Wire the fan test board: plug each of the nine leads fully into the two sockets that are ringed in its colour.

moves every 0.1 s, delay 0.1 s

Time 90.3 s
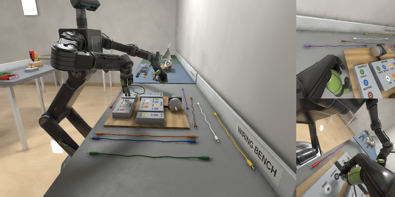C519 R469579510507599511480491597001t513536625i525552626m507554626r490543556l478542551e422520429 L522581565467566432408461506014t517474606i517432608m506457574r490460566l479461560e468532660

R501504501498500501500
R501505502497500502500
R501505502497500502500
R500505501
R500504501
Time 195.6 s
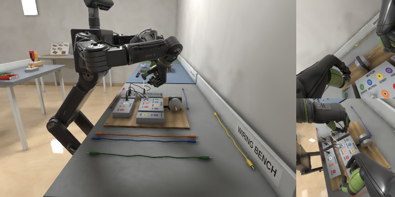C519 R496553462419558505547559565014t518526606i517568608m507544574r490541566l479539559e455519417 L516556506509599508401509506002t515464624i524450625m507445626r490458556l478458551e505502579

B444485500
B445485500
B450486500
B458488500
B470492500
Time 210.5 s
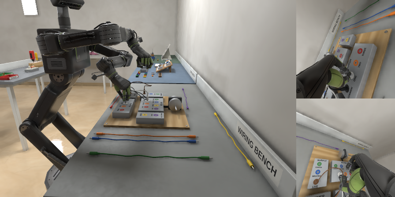C519 R497550527499600500585501447014t517526606i517568608m507544574r490541566l479539559e460499465 L469586497516596523418500557000t514463624i523454624m508444626r490457556l478458551e462539574

R499503470500506500500t500502499i500498499m499500500r500499500l501500500e491481478 L499506502t501504500i501486502m500494499r500502506l501502507
R498505459500508500500t500505499i500495499m500500498r500500498l500500498e489487471 L499505502t501509500i501483501m500491499r500502509l500502504
R497505453500509500500t500499500i500500501m500500501r500500501l500500501 L499503501t501510501i500483501m499491500
R495506451500510500500t500503499i500497499m500500499r500500499l500500499 L499498500t500506501i499489500r500500506l500500502
R492506450499510500500t500498501i500503501m500500502r500500501l500500501 L499496499i500496500m500499500r500500504
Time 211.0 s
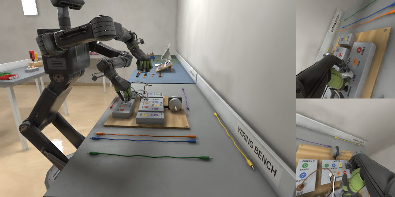C519 R497552510500600501578501437007t518531605i518563607m506543572r490540565l479539558e455494452 L469588497515596524417499556019t515470624i524437625m507436625r490460564l478461556e462540574

R491507451499510500500t500498501r500500501e482504464 L498496499i500501500
R490507452500510500500e480503466 L498494500t500499500i500502500m500501500l501500502
R489507452500511500500e478506466 L498490501
R488507452499510500500e476508467 L498480502r500500499
R487508452499510500500e474507469 L497470504
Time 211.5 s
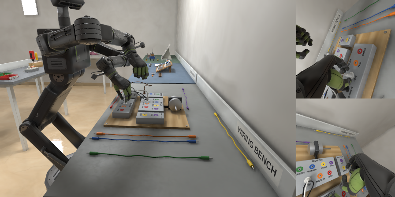C519 R492557482500600501564501423011t517529606i518566607m506543574r490540566l478539559e445497432 L469585497515596524418499557022t515472625i524435626m506434625r490460568l479461559e463538573

R486508453499510500500e472506470 L495461505e507475497
R484508454500510500500e470507472 L493456505r500500499e510458497
R483509454500510500500e469509474 L492454505e510445496
R482510454499510500500e468509476 L493454506e508440498
R481511455499510500500e467510478 L495455508500499500500e502440503
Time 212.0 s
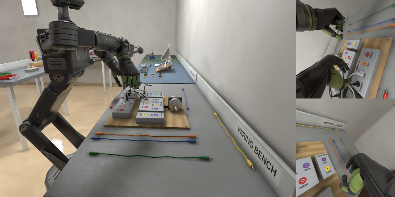C519 R484562456500600501548501413011t517528606i518566607m506543574r490540566l478539559e428501416 L467565498516596524418500557022t515472625i524435626m506435625r490460566l479461559e467521573

R481511456500510500500e466510480 L499456511500498501500e498439509
R479513456500510500500e465510483 L508461519499497501500e498453521
R478513457499510500500 L516465527498495501500e500472532
R478514459499510500500 L520472536497494501500e501487540
R477515459499511500500 L522478543496494501500e500495546
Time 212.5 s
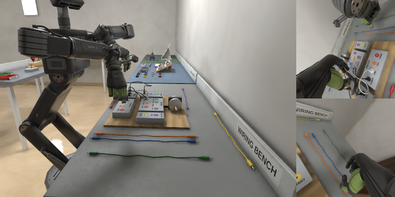C519 R475568433500600501533501406011t517528606i518566607m506543574r490540566l478539559e409506406 L468545505514596523416500553022t515472625i524435626m506435625r490460566l479461559e467494582

R475516460500511500500 L520484547496493501500e498499549
R474517461500510500500 L516488550497493501500
R472521463499510500500 L512492551497493501500
R471522465499510500500 L510496553497493501500
R470524468500510500500 L508498554497493501500
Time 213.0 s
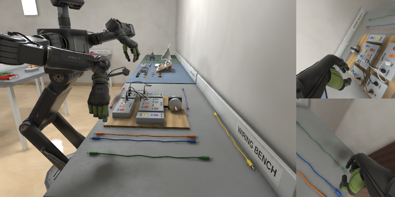C519 R460579409500600500512500401011t517528606i518566607m506543574r490540566l478539559e391511401 L479535531509598517409501541022t515472625i524435626m506435625r490460566l479461559e465494609

R471526472500510500500 L505500554497493501500
R475525478499508500500 L502502554497493501500e473508551
R481523485499506500500 L501503554497493501500
R488517492 L499504554497493502500
R495510497 L496505553496494502500
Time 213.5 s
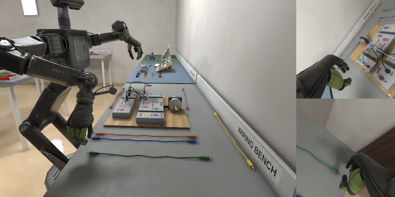C519 R448592395499600500497500400011t517528606i518566607m506543574r490540566l478539559e380513401 L482535557506599512405502530022t515472625i524435626m506435625r490460566l479461559e452499638

R499504500 L494506553496494501500
L492507554497493501500
R499499501 L490507553497493501500
L487507552497493501500
L485507549497493501500
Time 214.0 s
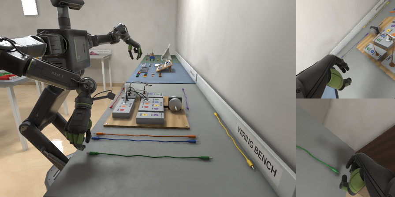C519 R446597394500600500495500400011t517528606i518566607m506543574r490540566l478539559e381513401 L479539589502600505401501517022t515472625i524435626m506435625r490460566l479461559e426507661

L485506545497494501500
L489504534498496501500
R500499500500501500500 L492503522499497501500
L496502510
L499500503
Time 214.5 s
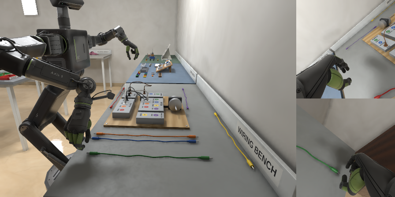C519 R445596394500600500495500400011t517528606i518566607m506543574r490540566l478539559e381513401 L472542609500600500400500507022t515472625i524435626m506435625r490460566l479461559e399509669

L501499500500500500500
R500499501
R500499501
R502501501 L499500501
R504504500
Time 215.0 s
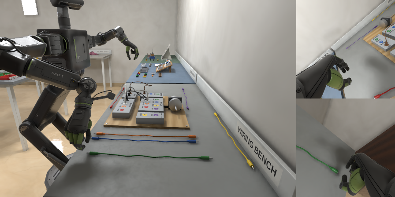C519 R445596394500600500494500400011t517528606i518566607m506543574r490540566l478539559e381513401 L472543610500600500400500507022t515472625i524435626m506435625r490460566l479461559e399510669

R507507500
R510509501500499499500
R510511501
R508512501
R504511500
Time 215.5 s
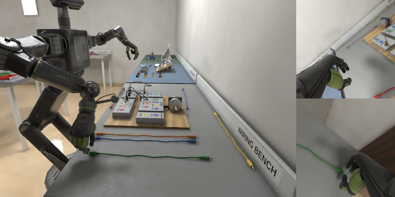C519 R450601394500600500495500400011t517528606i518566607m506543574r490540566l478539559e387514401 L472543610500600500400500507022t515472625i524435626m506435625r490460566l479461559e398510669

R502508500
R500505500
R500503501
hold
hold
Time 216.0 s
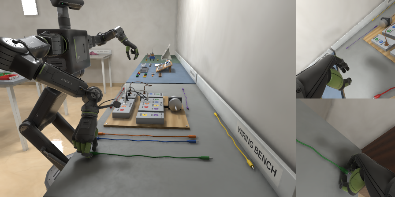C519 R451606394500600500495500400011t517528606i518566607m506543574r490540566l478539559e391515402 L472543610500600500400500507022t515472625i524435626m506435625r490460566l479461559e398510669

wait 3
R500499499
hold
R500499500
hold
hold
Rt500505500i500495500
hold
Ri500495500
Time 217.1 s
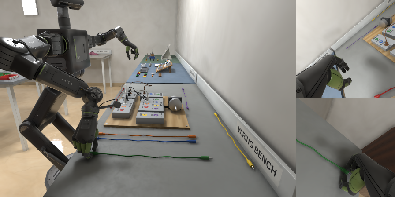C519 R451606394500600500495500400010t518529606i518565608m506543574r490540566l478539559e391515402 L472543610500600500400500507022t515472625i524435626m506435625r490460566l479461559e398510669

Ri500495500
Rt500501500i501495500
Rt500501500i501495500
Rt500503500i501495500
Rt500500499i500499499
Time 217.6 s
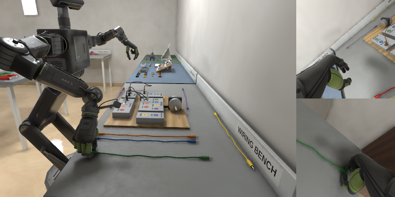C519 R451606394500600500495500400001t518534606i519557608m506543574r490540566l478539559e391515402 L472543610500600500400500507022t515472625i524435626m506435625r490460566l479461559e398510669

Rt501504497i501496497m500500498r500500498l501500499
Rt501508495i501493495m500500497r500500497l501500497
R500498500t501509495i501492495m500500497
R500497500t501510496i502490495m500500497r500500497
R500494500i502490495m500500497r500500497l501501498
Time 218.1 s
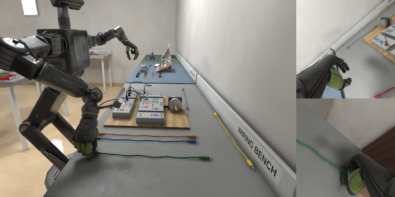C519 R451605394500600500495500400000t518535605i519556607m507544572r490540563l479539557e391515402 L472543610500600500400500507022t515472625i524435626m506435625r490460566l479461559e398510669

R500491500m500500497l501501498
R502487500499499500500m500500497r500500497l500501498
R506484500497498499500
R510479499495498499500m500500497r500501497l500500498
R514474498494497498500
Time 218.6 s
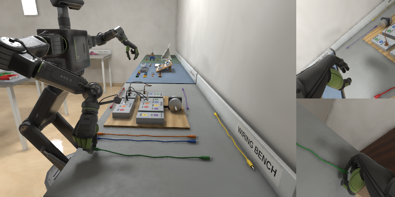C519 R452600394501600498497498400000t518535606i519556608m507544567r490540560l479540554e389514401 L472543610500600500400500507022t515472625i524435626m506435625r490460566l479461559e398510669

R518471498493496498500m500500497r500501498l500501498
R522468497491495498500
R528466496490495497500
R532465495488494496500m500501499r499501499l500501499e517495501
R536465493487493496500e520494502
